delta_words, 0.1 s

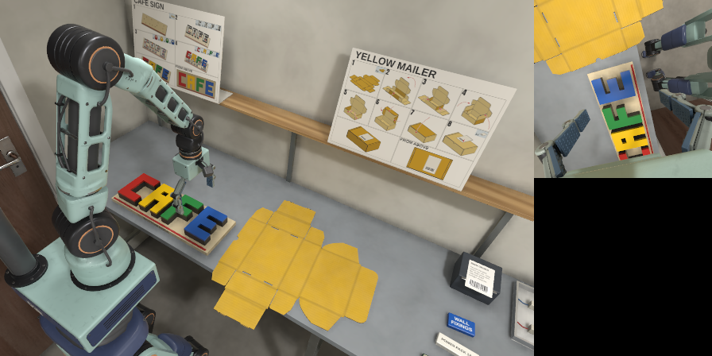R -189 788 779, 0 100 -1, -52 -1 -85, 138. Base. Camera 1760, 3 66 75, 100 -5 0

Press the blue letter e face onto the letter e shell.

done
